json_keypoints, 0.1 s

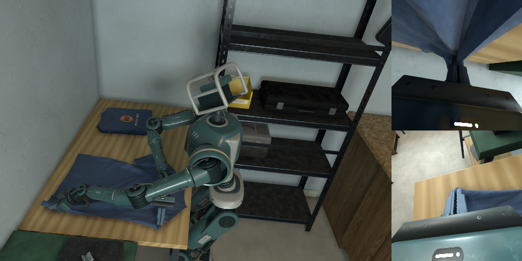R 242 261 836, 1 76 -65, 100 -2 -1, 3. L 760 229 832, 82 1 -57, -1 100 0, 3. Base. Camera 140 1253 2025, -1 -83 -55, -99 -5 9
{"right": {"points": [241.4, 170.2, 913.7, 230.5, 261.4, 835.7, 253.8, 261.0, 835.4]}, "left": {"points": [661.7, 227.8, 900.4, 760.0, 240.2, 831.8, 760.2, 216.9, 831.8]}, "base": [0.0, 0.0, 0.000]}

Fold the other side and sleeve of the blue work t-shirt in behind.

{"right": {"points": [242.1, 181.5, 907.1, 232.4, 270.7, 826.8, 253.7, 270.5, 826.8]}, "left": {"points": [663.2, 233.3, 893.4, 761.6, 245.7, 824.8, 761.7, 222.6, 824.8]}, "base": [0.2, 0.0, 0.000]}
